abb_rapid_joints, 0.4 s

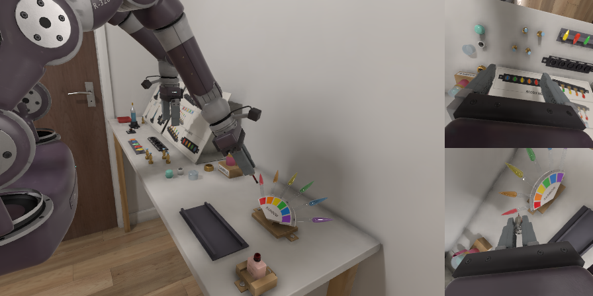R joints -22 32 15 96 -58 27 -65, 551 -87 964, 46 -23 -85, -65 -75 -15, 17. L joints 16 19 25 82 0 54 -16, 473 307 1016, 0 0 -100, 0 100 0, 94. Torso joints 707. Base. Camera 178 -574 1231, 48 81 -33, 86 -50 4
T_ROB_R: MoveAbsJ [-21.6,31.8,14.5,96.3,-58.0,27.3,-64.8], vmax, fine, tool0;
T_ROB_R: g_MoveTo 16.8;
T_ROB_L: MoveAbsJ [15.9,18.8,25.3,81.5,0.0,54.3,-15.9], vmax, fine, tool0;
T_ROB_L: g_MoveTo 94.0;
Set_torso [706.9];
Set_base [0.0,0.0,0.0];

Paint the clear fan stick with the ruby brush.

T_ROB_R: MoveAbsJ [-21.9,31.9,15.6,95.4,-61.8,27.2,-62.2], vmax, fine, tool0;
T_ROB_R: g_MoveTo 11.8;
T_ROB_L: MoveAbsJ [16.0,18.9,25.3,81.5,0.0,54.4,-16.0], vmax, fine, tool0;
